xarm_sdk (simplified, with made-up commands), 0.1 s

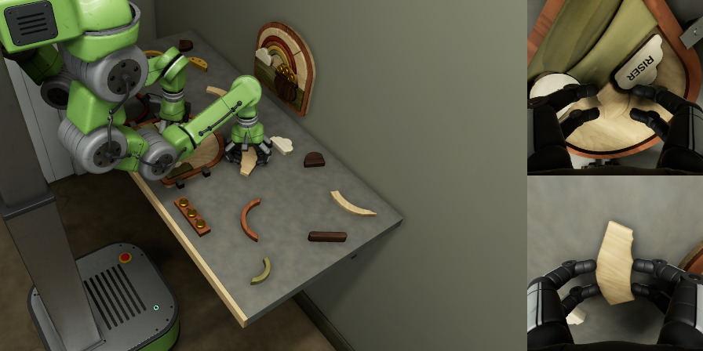R 474 -155 4, 8 -6 -99, -77 63 -11, 42, tips 18 -30 132, 18 28 131, -18 29 131, -18 -30 131. L 330 30 20, 0 0 -100, 73 69 0, 40, tips 18 29 131, 18 -28 130, -18 -28 131, -18 28 131. Base. Camera -167 -924 984, 47 51 -72, 80 -59 10
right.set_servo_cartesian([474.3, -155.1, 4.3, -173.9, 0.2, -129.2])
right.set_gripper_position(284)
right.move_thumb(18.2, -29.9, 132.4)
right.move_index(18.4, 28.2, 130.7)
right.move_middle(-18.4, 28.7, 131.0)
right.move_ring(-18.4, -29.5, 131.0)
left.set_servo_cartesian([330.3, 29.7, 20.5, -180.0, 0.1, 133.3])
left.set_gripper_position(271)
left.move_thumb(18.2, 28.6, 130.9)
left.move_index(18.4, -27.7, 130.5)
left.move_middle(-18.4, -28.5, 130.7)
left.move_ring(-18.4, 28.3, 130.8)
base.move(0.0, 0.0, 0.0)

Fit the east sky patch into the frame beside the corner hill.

right.set_servo_cartesian([474.0, -155.5, 5.0, -174.1, 0.1, -129.2])
right.set_gripper_position(185)
right.move_thumb(18.2, -25.2, 131.0)
right.move_index(18.4, 20.4, 127.6)
right.move_middle(-18.4, 19.9, 127.8)
right.move_ring(-18.4, -20.5, 127.7)
left.set_servo_cartesian([330.3, 29.5, 20.1, -180.0, 0.0, 133.3])
left.set_gripper_position(278)
left.move_thumb(18.2, 27.8, 131.3)
left.move_index(18.4, -28.9, 130.7)
left.move_middle(-18.4, -28.9, 130.8)
left.move_ring(-18.4, 27.6, 130.8)
base.move(0.2, 0.0, 0.0)
